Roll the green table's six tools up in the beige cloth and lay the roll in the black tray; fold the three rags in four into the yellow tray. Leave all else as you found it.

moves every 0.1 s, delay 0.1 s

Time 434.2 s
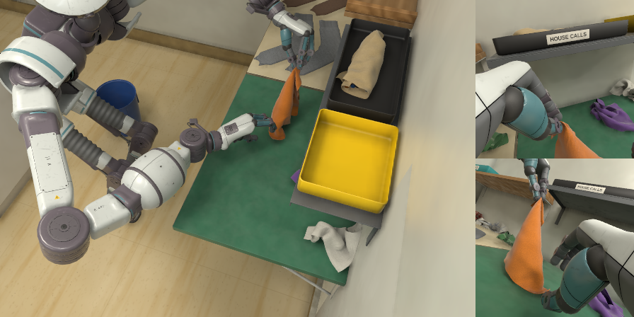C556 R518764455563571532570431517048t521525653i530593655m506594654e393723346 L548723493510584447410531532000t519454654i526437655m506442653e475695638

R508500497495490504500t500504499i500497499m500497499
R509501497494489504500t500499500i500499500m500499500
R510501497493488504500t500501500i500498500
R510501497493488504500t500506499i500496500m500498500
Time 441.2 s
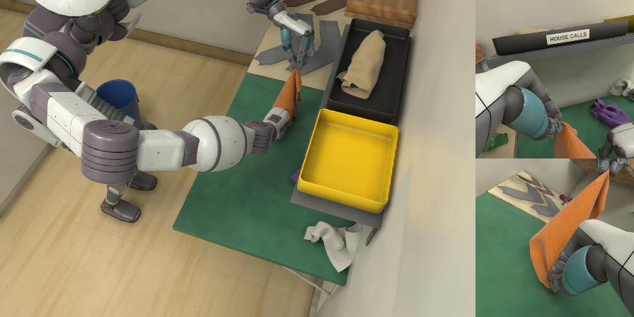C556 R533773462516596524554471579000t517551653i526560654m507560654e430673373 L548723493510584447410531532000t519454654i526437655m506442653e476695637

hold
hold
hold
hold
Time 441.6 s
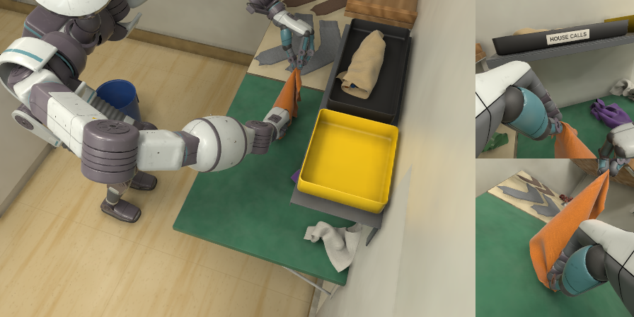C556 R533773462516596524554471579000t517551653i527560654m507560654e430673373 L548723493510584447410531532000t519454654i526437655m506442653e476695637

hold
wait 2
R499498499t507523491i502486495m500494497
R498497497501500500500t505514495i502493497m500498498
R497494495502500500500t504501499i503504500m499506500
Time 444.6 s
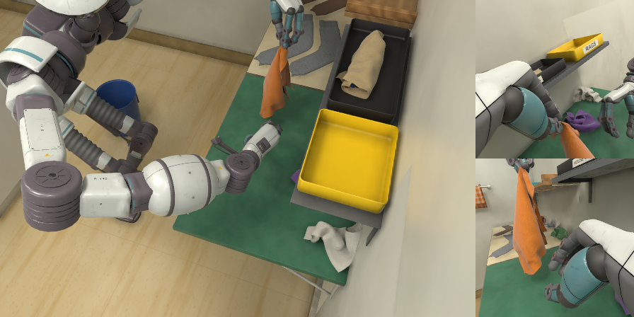C556 R515748442492568573586468540030t521533653i530583654m506583655e400683351 L534693485502591459442534574000t518454654i526437655m506443653e479682630

Rt500496500
hold
hold
hold
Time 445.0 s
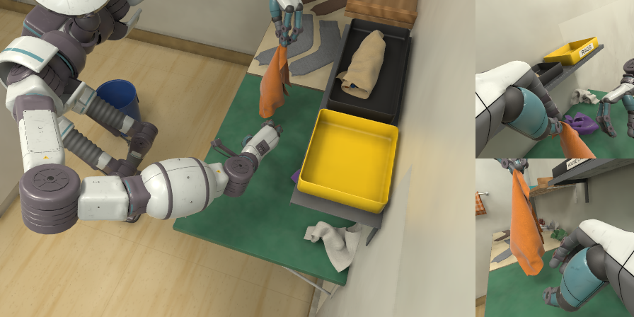C556 R514748442491567574587468538037t521529653i530587654m506587655e400684350 L534692485502591459444535575000t518454654i526437655m506443653e479682630

R498497499504502502500t500499500i500501500m500501500 L497493497500503499500
R497494498508504504500 L494487494501507498500
R497493498510505505500t500498500i500502500m500502500 L493483493501509497500e505494491
R497494499510505504500i500501500 L493483493501509497500e504493492
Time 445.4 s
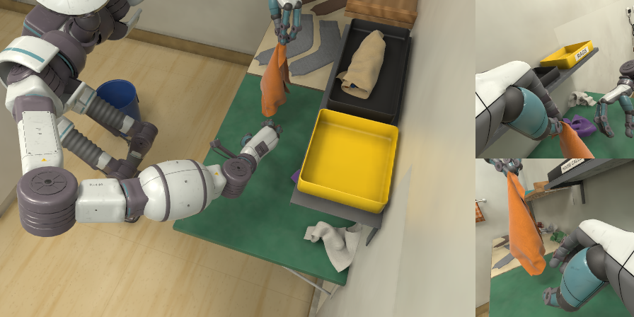C556 R514745442492559580590469532039t521528653i530588654m506588655e397686349 L532688483501591459451536580000t518454654i526437655m506443653e480681628

R497494500512506504500t500498500i500502500m500502500 L494483493500509497500
R497493500513506504500 L494483493500510497500
R497494500514507505500t500498500i500502500m500502500 L493483493500510497500
R497494499514507505500 L493483493501510497500
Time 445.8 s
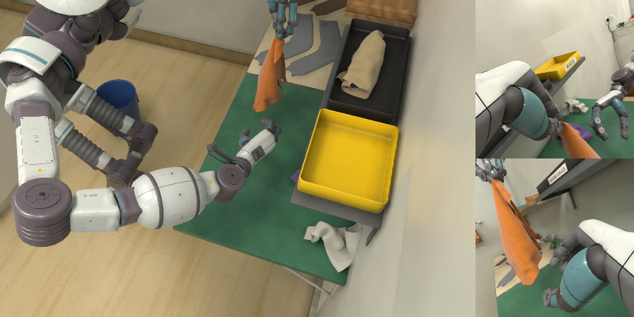C556 R513742442496544590594471518043t521526653i530590655m506590655e393694346 L529681480499591459464538585000t518454654i526437655m506445652e483680624

R497493500515507504500t501498500i500502500m500502500 L493483493501510497500
R497493500516507504500i500501500 L494483493501509497500
R497494501516508504500t500498500i500502500 L494484493500509497500e506494488
R497494500516508504500i500501500 L494483492500509497500
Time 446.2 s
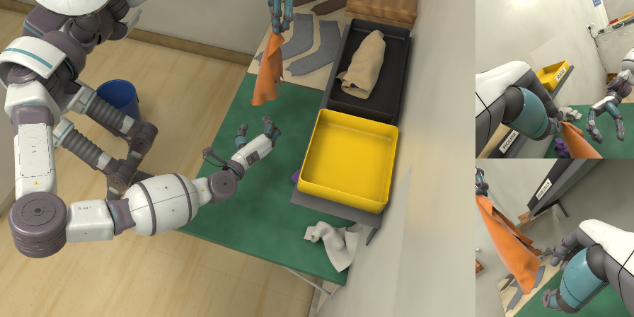C556 R512738443504524597597474502046t521525653i530592655m506592655e387705343 L527674477498592461478538590000t518454654i526437655m506444652e486679619

R497494501516507504500t500498500i500502500m500502500 L494484493500509497500
R497494501516507504500i500501500m500501500 L494485493501509497500
R498494501515507504500t500498500i500502500m500502500 L495486493501509498500
R498495501515508504500i500501500 L495486494500508498500
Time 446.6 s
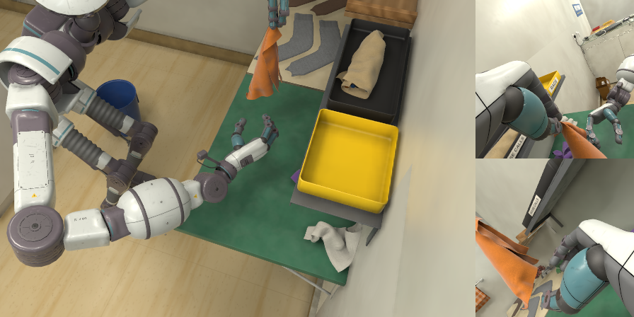C556 R511735443513503599597481488050t521523653i530593655m506593655e381717342 L524668474497592462492538592000t518454654i526437655m506444652e489677613

R497495501515507504500t500498500i500501500m500502500 L495487494500508498500
R497496502514507504500 L495488495500507497500
R498495502513506503500t500498500i500502500m500502500 L495489494500506498500
R498497502512505503500i500501500 L496490495501506498500e503493489
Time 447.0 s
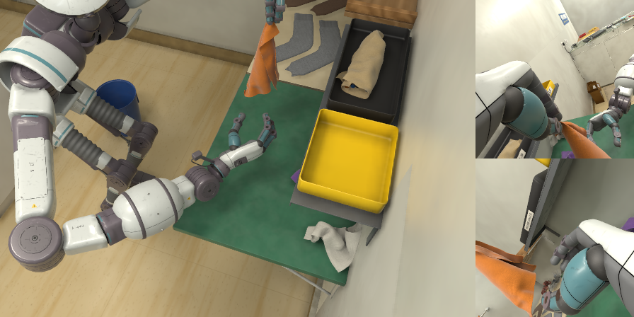C556 R511732444523485596596490475053t521521653i530594655m506595655e376730343 L522662472496592462502538592000t518454654i526437655m506444652e491676608

R498496501511505503500t500498500i500502500e493524504 L497492496501506498500
R498497501509505502500 L498492496500505498500
R499497501508504502500t500498500i500502500m500501499 L498493497500503499500
R499498502507503502500 L498495498500502499500
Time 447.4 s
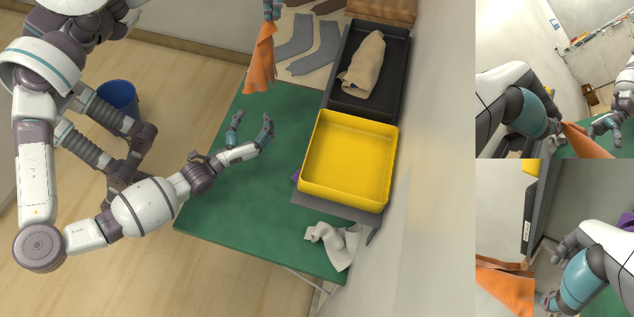C556 R510730444530473592595497468056t521520653i530596655m506596655e374739344 L521659470496593463510538592000t518454654i526437655m506444652e492674604

R500499501505502501500t500498500i500502500m500502500 L498496499500502499500
R500500500 L499498499
R500499500501501500500 L500499499
hold
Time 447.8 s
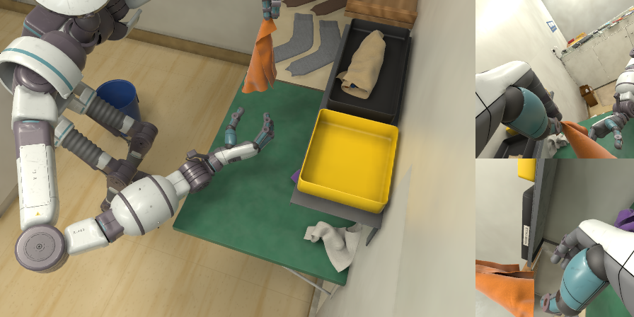C556 R510729444532469590594500466059t521518653i530598655m505598655e373742345 L521658470496593463512537592000t518454654i526437655m506444652e493674603

hold
hold
hold
hold
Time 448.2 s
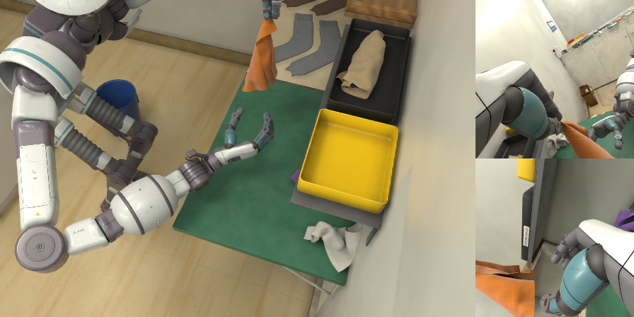C556 R510729444532469590594500466060t521518653i530598655m505598655e373742345 L521658470496593463512537592000t518454654i526437655m506444652e493674603

hold
hold
hold
hold
